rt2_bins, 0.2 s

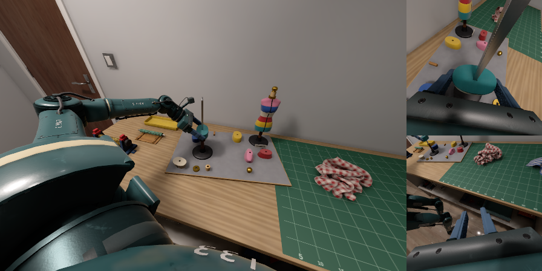R 356 -541 204, 39 66 -65, 86 -50 0, 29. L 486 413 150, 51 -55 -66, -74 -67 -1, 87. Base. Head 42 37. Camera 94 58 525, 60 53 -60, 66 -75 0

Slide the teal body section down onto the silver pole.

0 128 128 128 128 128 128 188 128 128 112 128 127 128 67 128 128 128 128 128
